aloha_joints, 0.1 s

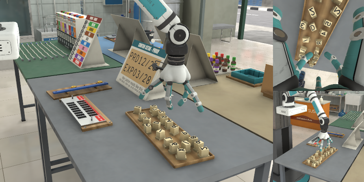R joints 15 59 77 0 43 16, 667 -167 127, 0 0 -100, 86 -52 0, 158, tips 0 -119 127, 112 -36 129, 16 21 147, -69 95 130, -25 -8 147. Torso joints 834. Base. Camera 197 -1053 530, 33 88 -34, 94 -34 0
[0.270, 1.035, 1.352, 0.002, 0.756, 0.273, 1.00, 0.000, -0.119, 0.127, 0.112, -0.036, 0.129, 0.016, 0.021, 0.147, -0.069, 0.095, 0.130, -0.025, -0.008, 0.147, 0.834, 0.000, 0.000, 0.000]

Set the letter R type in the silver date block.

[0.270, 1.021, 1.360, 0.002, 0.762, 0.273, 1.00, 0.000, -0.119, 0.126, 0.112, -0.036, 0.130, 0.016, 0.021, 0.147, -0.068, 0.094, 0.130, -0.026, -0.008, 0.147, 0.809, 0.000, 0.000, 0.000]
